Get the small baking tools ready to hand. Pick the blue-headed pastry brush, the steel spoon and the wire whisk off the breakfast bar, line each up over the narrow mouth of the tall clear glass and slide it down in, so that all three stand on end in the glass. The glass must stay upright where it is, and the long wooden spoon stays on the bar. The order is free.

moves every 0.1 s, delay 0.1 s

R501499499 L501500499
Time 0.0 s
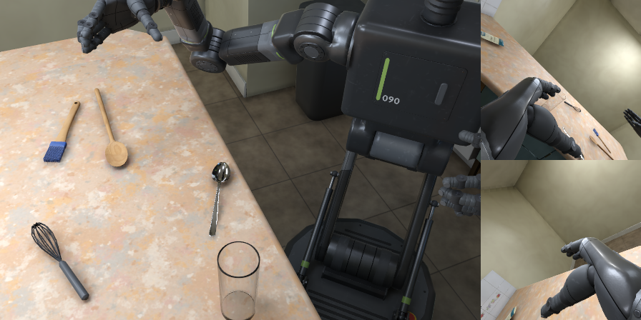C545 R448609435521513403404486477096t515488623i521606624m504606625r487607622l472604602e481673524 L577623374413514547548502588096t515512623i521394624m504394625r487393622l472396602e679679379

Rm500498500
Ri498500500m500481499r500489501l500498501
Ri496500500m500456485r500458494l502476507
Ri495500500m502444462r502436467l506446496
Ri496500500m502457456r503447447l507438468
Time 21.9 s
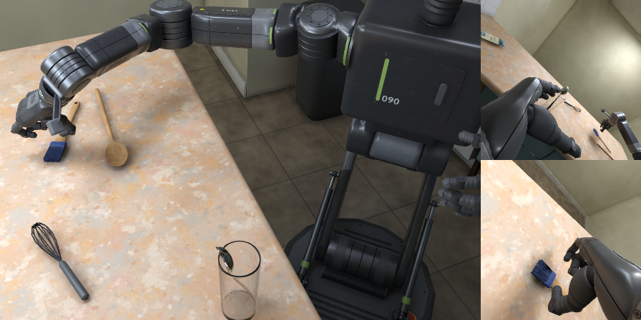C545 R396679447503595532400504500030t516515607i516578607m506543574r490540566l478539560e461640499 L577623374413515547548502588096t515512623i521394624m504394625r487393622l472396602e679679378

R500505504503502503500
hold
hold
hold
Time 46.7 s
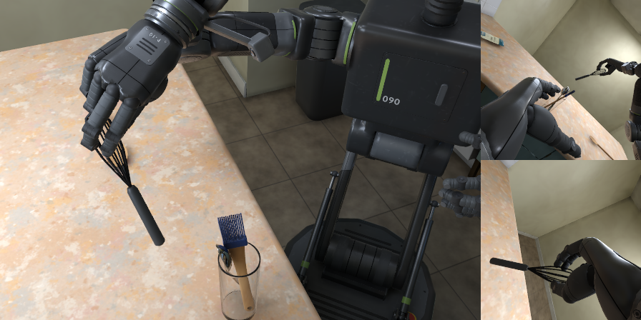C545 R465595357445583486477469408023t515528624i524564624m506568625r490543556l478542551e475612442 L577623374413514547548502588096t515512623i521394624m504394625r487393622l472396602e679679379

R557481492506493517500
R556486495506493517500
R558489496507493517500e523481483
R559494498507494517500e525481483
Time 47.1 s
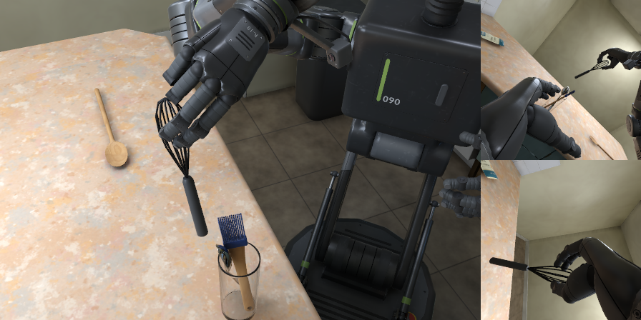C545 R487589354428568486493474404023t515528624i524564624m506568625r490543556l478542551e483605435 L577623373413514547548502588096t515512623i521394624m504394625r487393622l472396602e679679379

R559497500507495517500e526484483
R554502501507495517500e525487484
R549504502507496516500
R539506502506497513500t503526490i498489497m500483493
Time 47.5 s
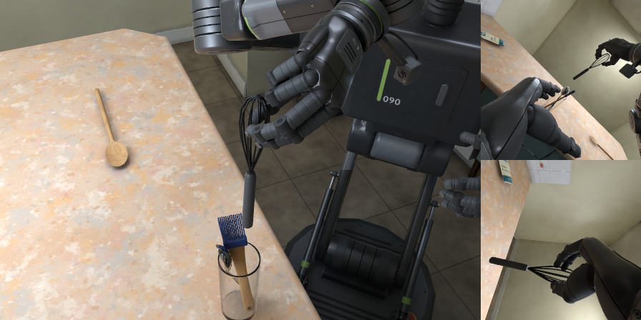C545 R508588353415551487505483402023t515528624i524564624m506568625r490543556l478542551e493599428 L577623373413514547548502588096t515512623i521394624m504394625r487393622l472396602e679679379

R531508503505497512500
R520508502503498510500
R511508502502499507500
R504505502502499504500
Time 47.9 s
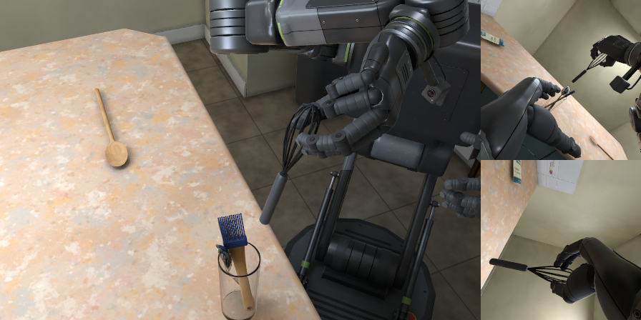C545 R518592354409539487510489401023t515528624i524564624m507568625r490543556l478542551e498598425 L577623373413514547548502588096t515512623i521394624m504394625r487393622l472396602e679679379

hold
R499499502500500500500t503528490
Ri497488496
Rt503529489m499482492
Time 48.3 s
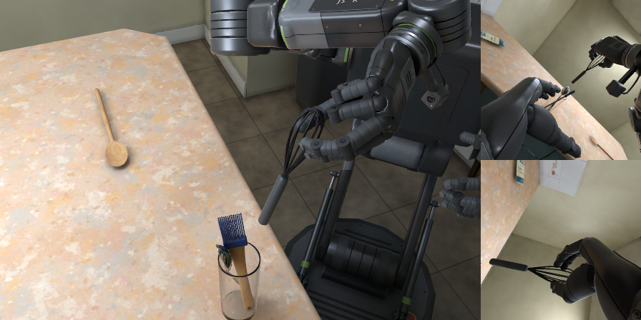C545 R518592354408538487510490401023t515528624i524564624m507568625r490543556l478542551e498598425 L577623373413514547548502588096t515512623i521394624m504394625r487393622l472396602e679679379

R499503502499500500500
R499511502497501499500
R496519502497501499500
R493524501
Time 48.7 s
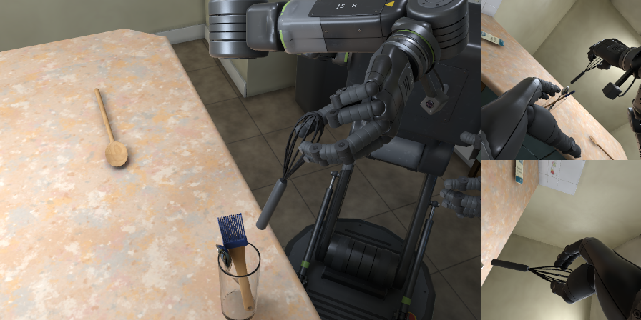C545 R518596354408538487509488401023t515528624i523564624m507568625r490543556l478542551e497601425 L577623373413514547548502588096t515512623i521394624m504394625r487393622l472396602e679679379

R491527500499500500500
R492527499
R492526499e491512501
R492526499
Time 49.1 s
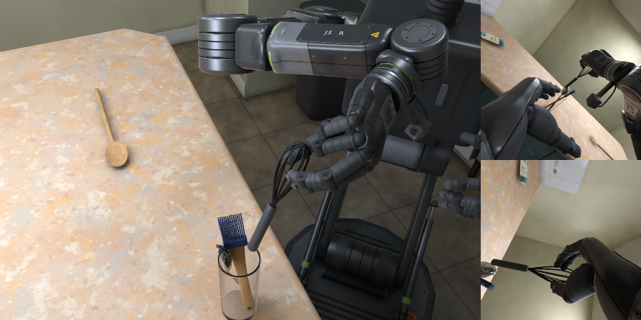C545 R514609353408538486509487401023t515528624i523564624m507568625r490543556l478542551e492607425 L577623373413514547548502588096t515512623i521394624m504394625r487393622l472396602e679679379

R492527500
R491528500
R491529500501500499500
R491532500501500498500
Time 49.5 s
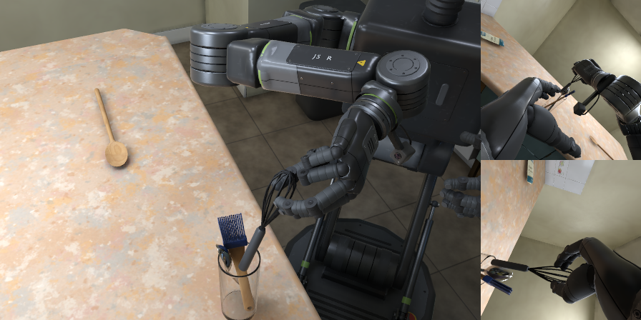C545 R511621352409539487509488401023t515528624i523564624m507568625r490543556l478542551e489613425 L577623373413514547548502588096t515512623i521394624m504394625r487393622l472396602e679679379

R491534501501500498500
R491536501500500498500e491517503
R491536501500500498500
R491534501501500498500
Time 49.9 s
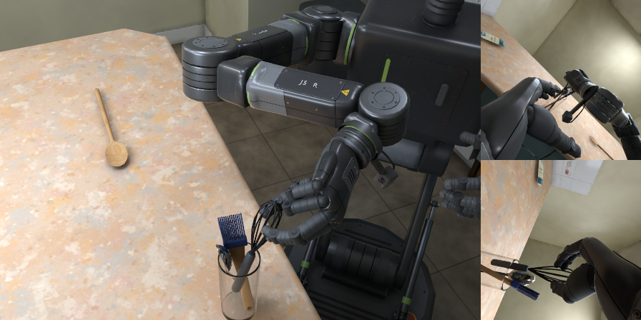C545 R508634352410541487509488401023t515528624i523564624m507568625r490543556l478542551e485620426 L577623373413514547548502588096t515512623i521394624m504394625r487393622l472396602e679679378

R492531501501500498500
R493526501500500498500
R495521501
R495516501500500499500
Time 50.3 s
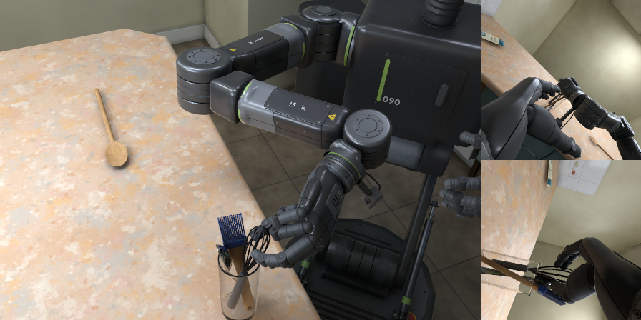C545 R505646352411543487509488401023t515528624i523564624m507568625r490543556l478542551e482627427 L577623373413514547548502588096t515512623i521394624m504394625r487393622l472396602e679679378

R497510501
hold
R500500501500500500500
hold
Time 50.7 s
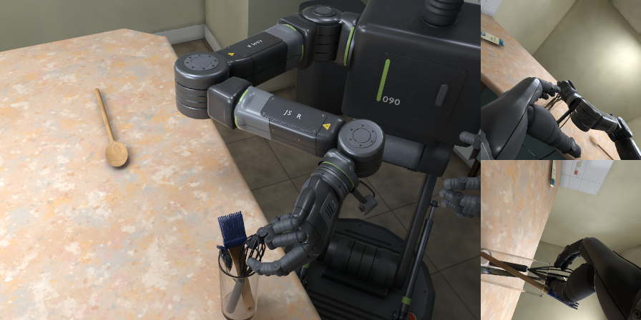C545 R505648352411544487509489401023t514528624i523564624m507568625r490543556l478542551e482629428 L577623373413514547548502588096t515512623i521394624m504394625r487393622l472396602e679679378

Rt505529489
hold
hold
R499499502
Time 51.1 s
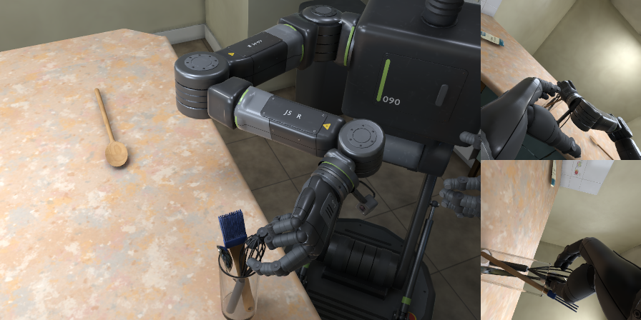C545 R505649352411544487508489401023t515528624i523564624m507568625r490543556l478542551e482629428 L577623373413514547548502588096t515512623i521394624m504394625r487393622l472396602e679679378

hold
hold
hold
Rt504525491i499490497m499484493
Rt501511498i499496499m499493498
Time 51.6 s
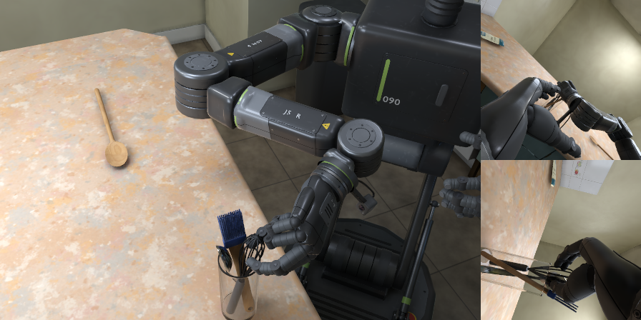C545 R504649352411544487508489401023t515528624i523564624m507568625r490543556l478542551e481629428 L577623373413514547548502588096t515512623i521394624m504394625r487393622l472396602e679679378

Rt500499500i500501500m500501500
Rt500499500
Rt500499500i500502500m501502500
Rt500499500i500502500m500502500
